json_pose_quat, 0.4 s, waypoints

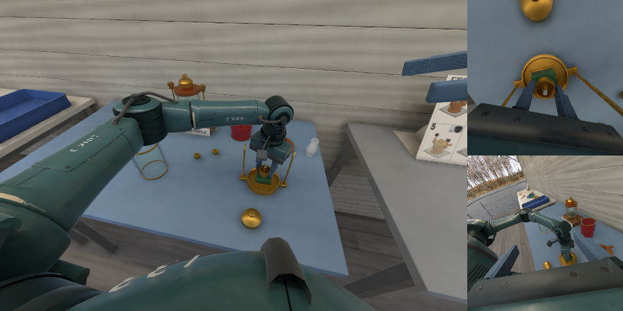R 386 -175 410, 22 93 -31, 97 -25 -7, 110. L 491 -2 71, -1 1 -100, 45 89 0, 39. Base. Head 13 44. Camera 109 18 489, 70 16 -70, 22 -98 0
{"right": {"position": [0.386, -0.175, 0.410], "rotation": [0.382, -0.651, -0.480, -0.447], "gripper": 0.110}, "left": {"position": [0.491, -0.002, 0.071], "rotation": [0.006, -0.229, -0.973, -0.004], "gripper": 0.039}, "base": [0.000, 0.000, 0.000], "head": [0.223, 0.769]}

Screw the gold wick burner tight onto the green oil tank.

{"left": {"rotation": [0.003, 0.196, -0.981, -0.005], "gripper": 0.054}}
